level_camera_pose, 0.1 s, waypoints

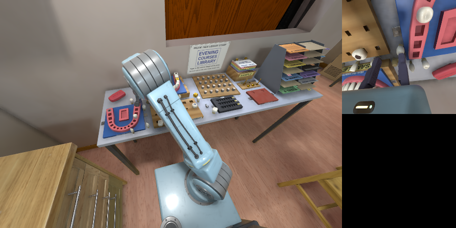R -183 522 514, -1 100 0, -97 0 -24, 41. Base. Head -14 51. Camera 1534, 0 78 63, 100 0 0
R454631379499600500403500476041 B500500500 E500500

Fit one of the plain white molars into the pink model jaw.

R466633392500600500405500470041
